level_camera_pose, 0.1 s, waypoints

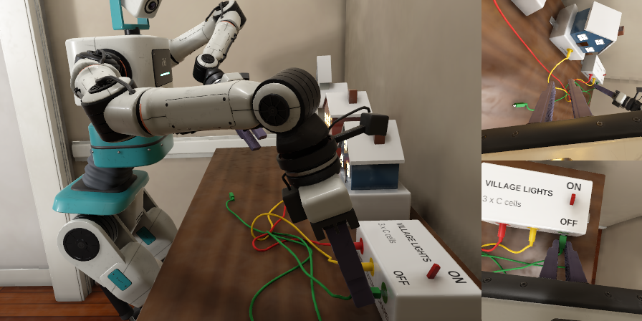R 135 302 429, 34 94 -2, -5 0 -100, 13. L 28 210 891, 47 62 -63, 38 -79 -49, 28. Base. Camera 352, -1 28 96, 100 5 0
R534576357534594498495500400013 L507553473547562437538421451028 B500500500

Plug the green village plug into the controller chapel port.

R537575357536593498495500400000 L507553473547563438538422451028
